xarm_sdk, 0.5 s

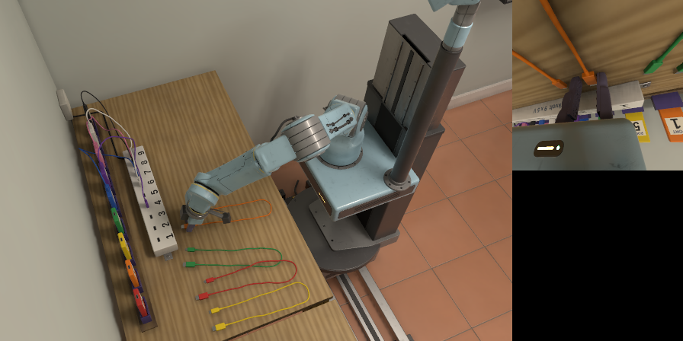R 628 111 15, 33 -6 -94, 20 98 1, 24. Base. Camera 727 872 1303, -23 -55 -80, -93 38 0
arm.set_servo_cartesian([628.1, 111.2, 14.7, 179.1, 19.8, 168.0])
arm.set_gripper_position(280)
base.move(0.0, 0.0, 0.0)

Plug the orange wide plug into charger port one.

arm.set_servo_cartesian([628.9, 108.6, 12.6, 179.2, 19.7, 167.9])
arm.set_gripper_position(0)
base.move(0.0, 0.1, 0.0)
